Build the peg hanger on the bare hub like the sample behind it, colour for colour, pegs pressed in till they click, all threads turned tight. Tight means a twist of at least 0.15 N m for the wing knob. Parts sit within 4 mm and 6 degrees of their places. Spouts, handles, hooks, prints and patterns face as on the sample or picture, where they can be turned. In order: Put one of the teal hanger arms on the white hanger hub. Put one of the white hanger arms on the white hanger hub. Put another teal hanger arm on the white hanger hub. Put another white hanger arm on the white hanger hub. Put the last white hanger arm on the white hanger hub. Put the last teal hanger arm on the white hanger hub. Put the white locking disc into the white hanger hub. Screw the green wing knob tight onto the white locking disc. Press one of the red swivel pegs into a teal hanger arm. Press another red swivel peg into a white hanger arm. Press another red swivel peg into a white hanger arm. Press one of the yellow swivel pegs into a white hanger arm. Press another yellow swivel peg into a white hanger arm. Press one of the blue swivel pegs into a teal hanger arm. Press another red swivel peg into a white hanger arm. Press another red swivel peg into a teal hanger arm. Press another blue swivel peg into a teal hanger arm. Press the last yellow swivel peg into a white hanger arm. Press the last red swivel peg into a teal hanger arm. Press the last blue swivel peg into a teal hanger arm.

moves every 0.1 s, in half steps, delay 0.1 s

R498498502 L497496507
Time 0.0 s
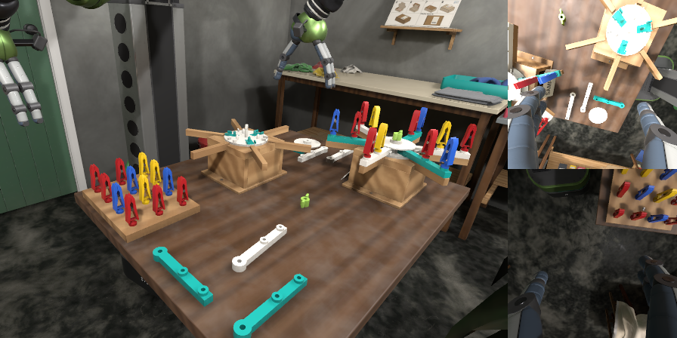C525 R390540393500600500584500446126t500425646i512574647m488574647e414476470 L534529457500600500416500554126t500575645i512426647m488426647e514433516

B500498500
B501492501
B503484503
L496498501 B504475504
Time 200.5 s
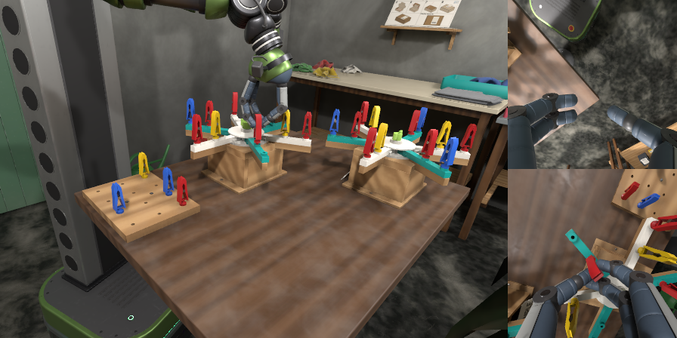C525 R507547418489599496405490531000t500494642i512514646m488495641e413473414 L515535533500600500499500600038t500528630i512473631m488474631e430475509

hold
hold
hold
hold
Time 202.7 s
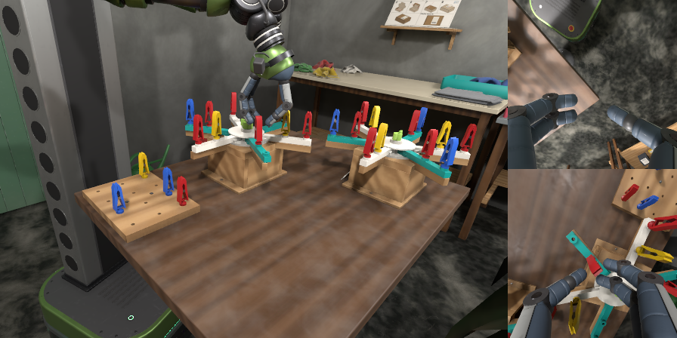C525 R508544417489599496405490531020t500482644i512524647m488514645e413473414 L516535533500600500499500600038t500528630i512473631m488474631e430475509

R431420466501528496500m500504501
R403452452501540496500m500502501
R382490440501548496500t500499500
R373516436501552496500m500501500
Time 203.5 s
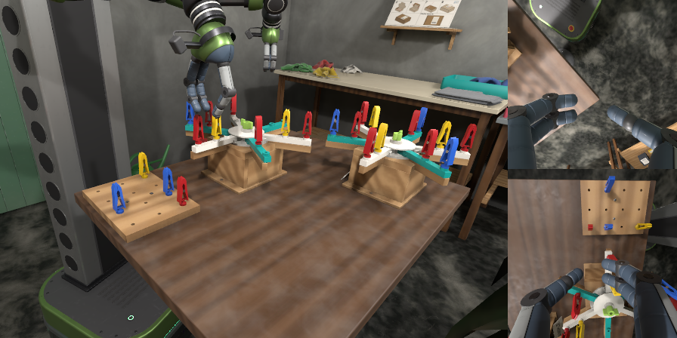C525 R478538402494600501427494568026t500478645i512522647m488521646e385476411 L516535532500600500499500600038t500528630i512473631m488474631e430475509

R371546436497554495500
R371546436497554495500
R372552438497554495500
R374562440497552495500
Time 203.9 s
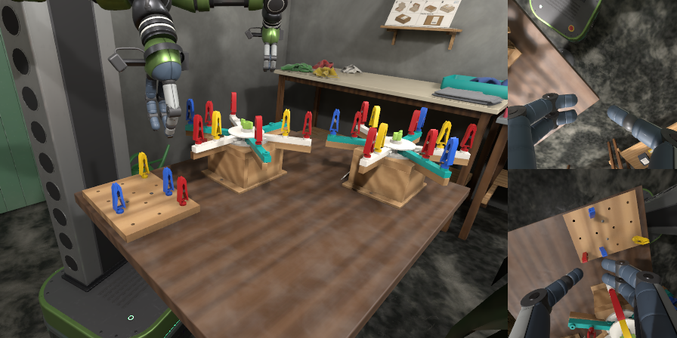C525 R459545392497600502449497586026t500478645i512522647m488521646e369474413 L516535532500600500499500600038t500528630i512473631m488474631e430476509

R390584448497546497500
R413602460497536497500
R443608474498522498500
R468602487
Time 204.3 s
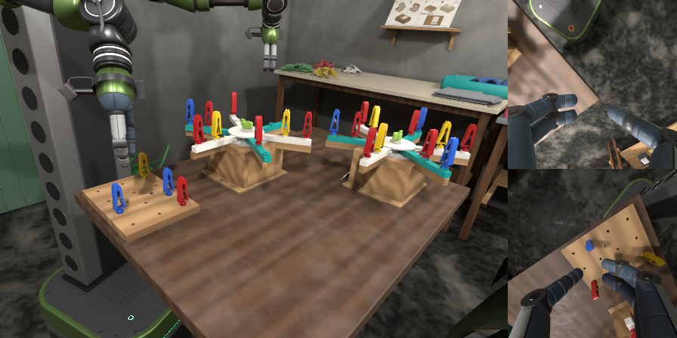C525 R443558384500600501471499596026t500478645i512522647m488521646e359471418 L515535532500600500499500600038t500528630i512473631m488474631e430476509

R487586495
R496568499
R498544500
hold
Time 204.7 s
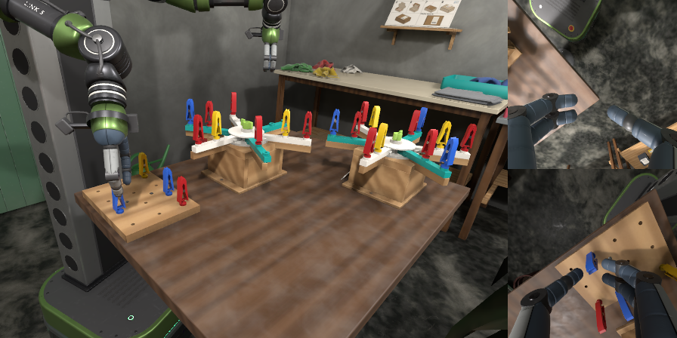C525 R440571383500600501474499597026t500478645i512522647m488521646e363472418 L516535532500600500499500600038t500528630i512473631m488474631e430476509

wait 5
R500500500
hold
hold
R500502500t500504500i500495500m500496500
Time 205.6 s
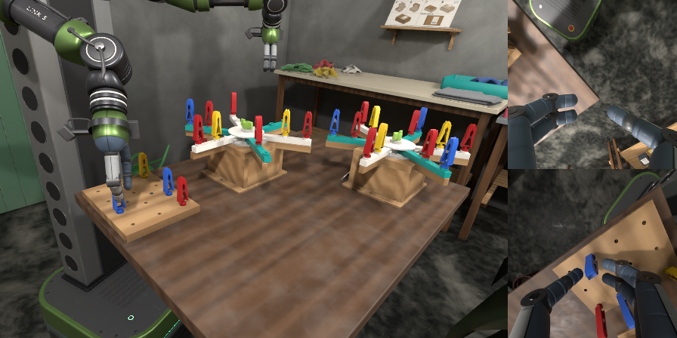C525 R440573383500600501474499597026t500478645i512522647m488521646e365472418 L515535532500600500499500600038t500528630i512473631m488474631e430476509

Ri500494500m500495500
Rt500505500i500494500m500495500
Rt500505500i500494500m500495500
Rt500505500i500494500m500495500
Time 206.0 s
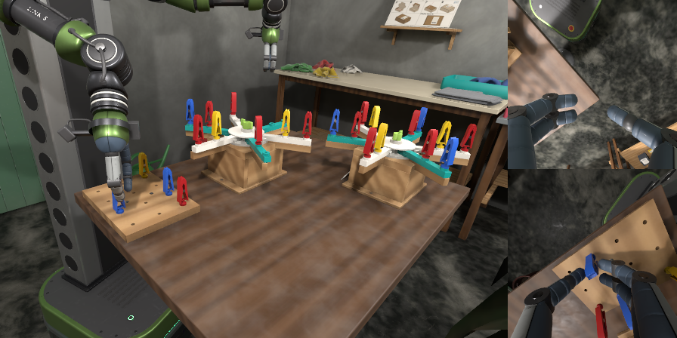C525 R440574383500600501474499597017t500483645i512516647m488516647e365473418 L516535532500600500499500600038t500528630i512473631m488474631e430476509

R498500500t500505500i500494500m500495500
Rt500505500i500494499m500495500
R498498500t500499500i500499499m500495500
R498486500t500499500m500495500
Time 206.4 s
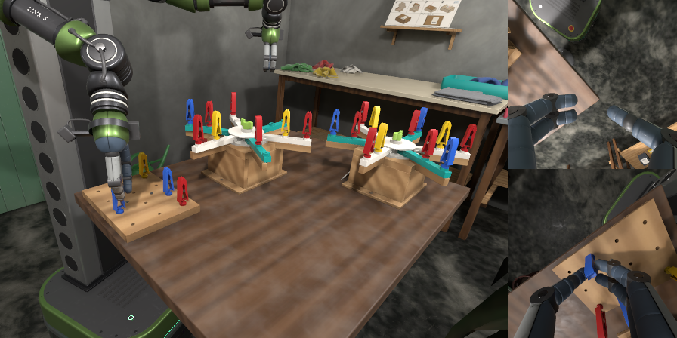C525 R440574383500600501474499597007t500487646i512512647m488511647e365473418 L515535532500600500499500600038t500528630i512473631m488474631e430476509

R500468500m500495500
R511440504500496500500t500504499i500497499m500499499
R526418508500490500500t500508497i500494498m500497498
R557410518500478502500t500511495i500491497m500495497
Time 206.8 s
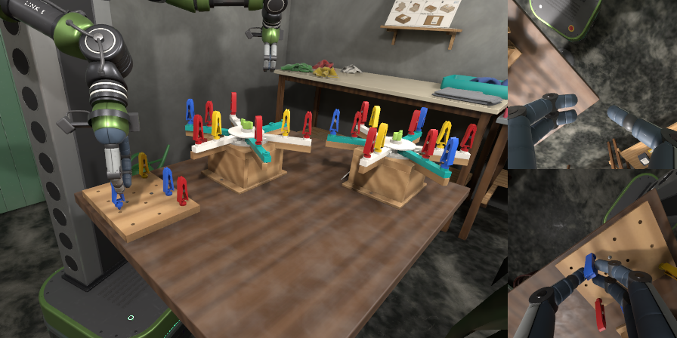C525 R441568383500600500473500596005t500487646i512512647m488506646e363472418 L516535532500600500499500600038t500528630i512473631m488474631e430476509

R584412527503466503500i500490496
R606424536503456503500t500508497i500489496
R619436539503450503500i500488495
R624446540503448503500t500506498
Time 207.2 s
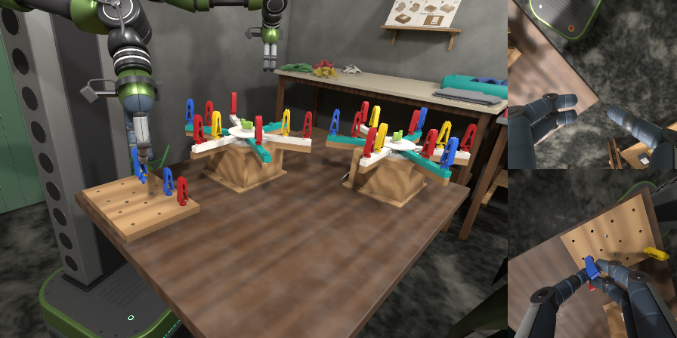C525 R454555387498600501457498590000t500490644i512512647m488502644e365473416 L515535532500600500499500600038t500528630i512473631m488474631e430476509

R628452539503448503500
R626454540503448503500
R626454542503448503500
R626452542501448504500
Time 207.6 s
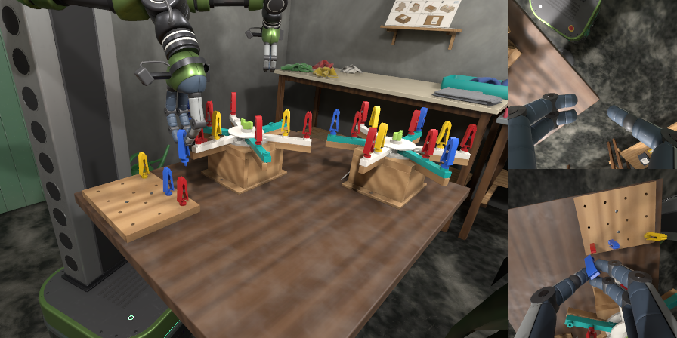C525 R473548393496600501434496575000t500490644i512512647m488502644e378475412 L516535532500600500499500600038t500528630i512473631m488474631e430476509

R626452542501448504500
R626452540501448504500
R624456540501450504500
R619470537501452504500
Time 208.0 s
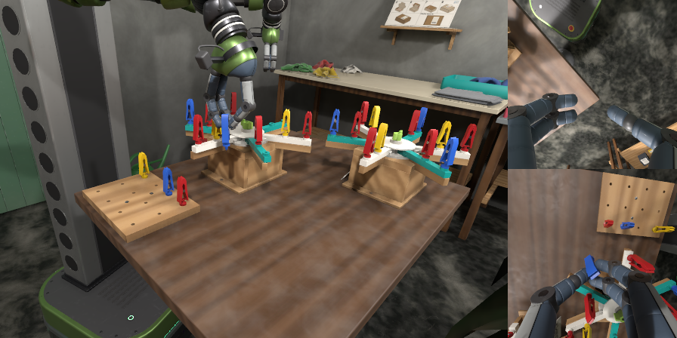C525 R493541399492600500416494553000t500490644i512512647m488502644e394476411 L516535532500600500499500600038t500528630i512473631m488474631e430476509

R606490534500456502500
R577514526500468502500
R545530517500480500500
R520528508
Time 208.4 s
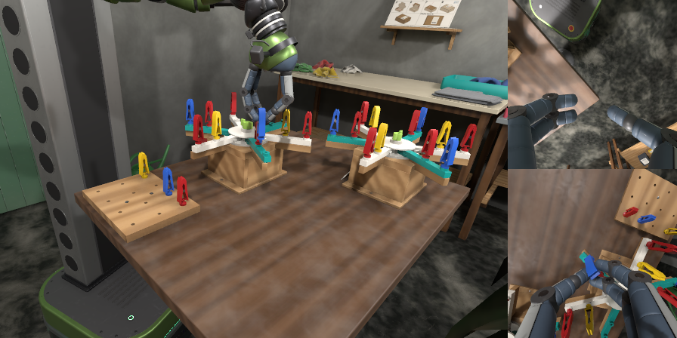C525 R509540404490600498406492534000t500490644i512512647m488502644e411474411 L516535533500600500499500600038t500528630i512473631m488474631e430475509

hold
hold
hold
hold
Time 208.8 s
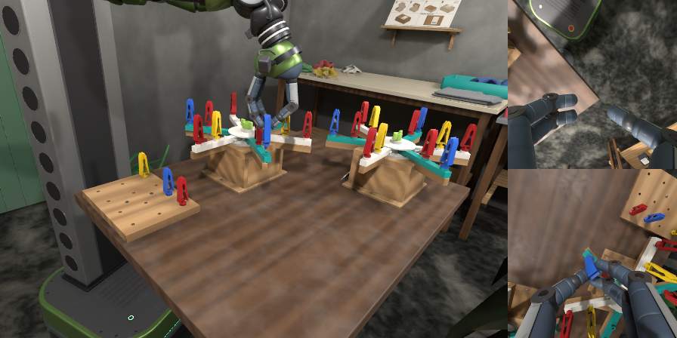C525 R511543405491600498405492531000t500490644i512512647m488502644e414473411 L516535533500600500499500600038t500528630i512473631m488474631e430475509

R500502502501496504500
R503506503499492506500t500506498i500487495
R503510503
R500514502499496504500
R500514502
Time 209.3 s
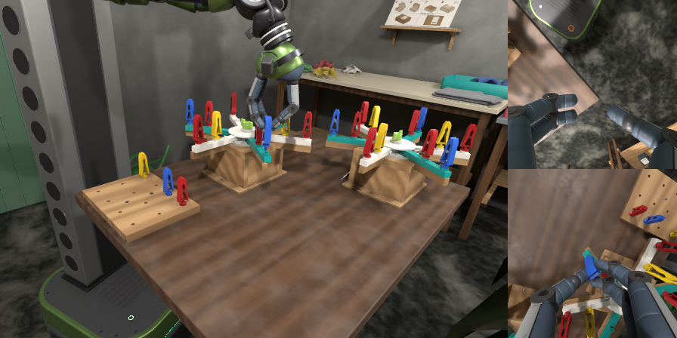C525 R511544405488599497405490529000t500490644i512512647m488502644e415473411 L516535533500600500499500600038t500528630i512473631m488474631e430475509

R498512500
R498508500
hold
hold
